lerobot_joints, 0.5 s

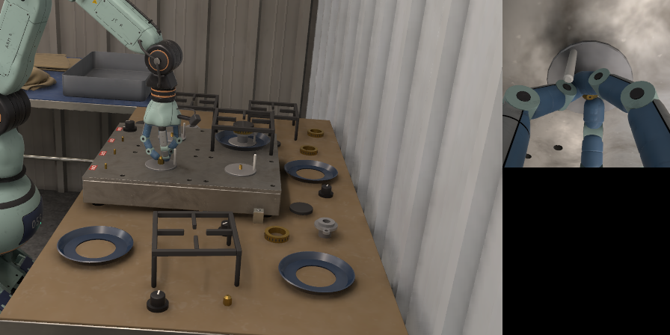R joints 9 4 112 3 54 132, 387 -61 103, 0 1 -100, -80 -60 0, 6, tips 0 -8 146, 7 -9 142, -7 12 140. Torso joints 181. Base. Camera 593 -1475 659, 1 93 -37, 100 2 7
{"j1.pos": 9.5, "j2.pos": 3.9, "j3.pos": 112.0, "j4.pos": 3.0, "j5.pos": 53.7, "j6.pos": 132.4, "grip.pos": 4, "thumb_x.pos": 0.0, "thumb_y.pos": -8.3, "thumb_z.pos": 146.0, "index_x.pos": 6.6, "index_y.pos": -8.7, "index_z.pos": 142.3, "middle_x.pos": -6.5, "middle_y.pos": 11.7, "middle_z.pos": 140.2, "t1.pos": 181.3, "forward.pos": 0.0, "left.pos": 0.0, "turn_left.pos": 0.0}

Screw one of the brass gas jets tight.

{"j1.pos": 9.3, "j2.pos": 3.8, "j3.pos": 112.0, "j4.pos": 2.8, "j5.pos": 53.8, "j6.pos": 132.7, "grip.pos": 0, "thumb_x.pos": 0.0, "thumb_y.pos": -1.7, "thumb_z.pos": 141.4, "index_x.pos": 1.7, "index_y.pos": -10.1, "index_z.pos": 137.0, "middle_x.pos": -1.3, "middle_y.pos": 7.0, "middle_z.pos": 136.7, "t1.pos": 181.3, "forward.pos": 0.0, "left.pos": 0.0, "turn_left.pos": 0.0}
